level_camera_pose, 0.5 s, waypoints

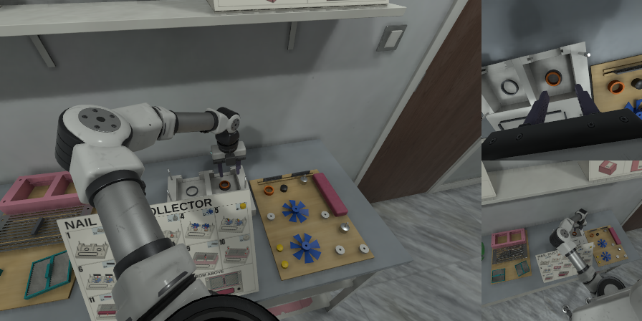R -41 578 537, 0 100 0, 98 0 22, 51. Base. Camera 672, 0 69 72, 100 0 0
R490644384500600500598500522051 B500500500

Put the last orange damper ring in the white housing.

R517638380500600500598500521051
